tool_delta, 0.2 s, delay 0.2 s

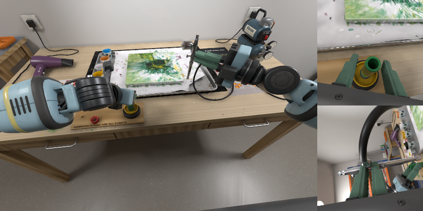R 125 215 382, -85 -2 52, -2 100 0, 8. L -120 371 372, 16 71 69, 98 0 -22, 42. Base. Head -6 49. Camera 1241, 0 76 65, 100 0 0

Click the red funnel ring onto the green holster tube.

R500500500500500500492 L486499480500500500500 B500500500 E500500
